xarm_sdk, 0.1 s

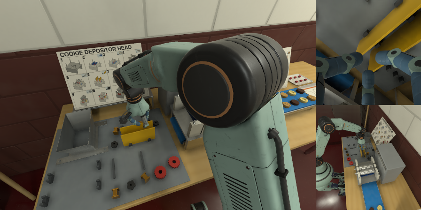R 448 141 934, -7 -12 -99, 96 25 -9, 21, tips 0 -17 144, 17 10 144, -17 10 144. Base. Camera 56 187 1437, 68 -21 -70, -29 -96 0
arm.set_servo_cartesian([447.9, 141.1, 933.6, -174.6, 5.8, 104.8])
arm.set_gripper_position(128)
arm.move_thumb(0.0, -16.8, 144.2)
arm.move_index(17.2, 9.7, 144.0)
arm.move_middle(-16.9, 9.7, 144.1)
base.move(0.0, 0.0, 0.0)

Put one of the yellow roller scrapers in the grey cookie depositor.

arm.set_servo_cartesian([451.1, 163.2, 923.5, -176.2, 1.5, 94.2])
arm.set_gripper_position(81)
arm.move_thumb(0.0, -22.8, 146.2)
arm.move_index(20.3, 11.7, 146.0)
arm.move_middle(-20.0, 11.7, 146.1)
base.move(-0.1, 0.0, 0.0)
